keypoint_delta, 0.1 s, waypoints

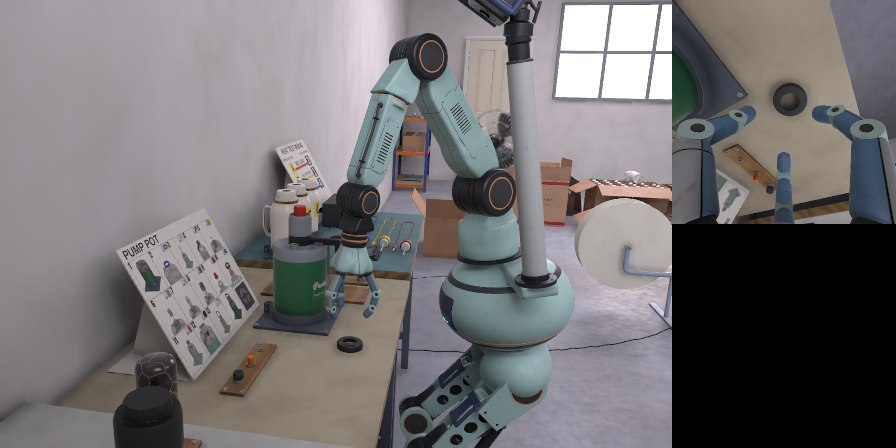R 35 489 1200, -7 100 -5, 33 -3 -94, 73, tips 0 -44 146, 38 22 146, -39 22 147. Base. Camera 582, 0 24 97, 100 -2 0

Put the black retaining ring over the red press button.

R497535489509497504523503520t500500501i500501500m501500500 B500500500
